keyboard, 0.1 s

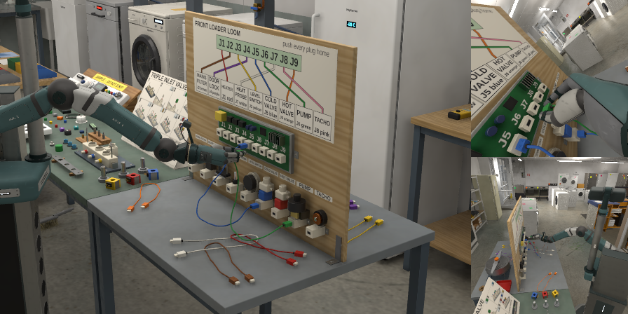R 12 733 2144, 82 8 56, 55 12 -83, 5, tips 13 31 124, 16 58 126, 7 45 63. Base. Camera 995, 0 33 94, 100 1 0

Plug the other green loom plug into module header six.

> d1 s15 i2 e1 l2 x5
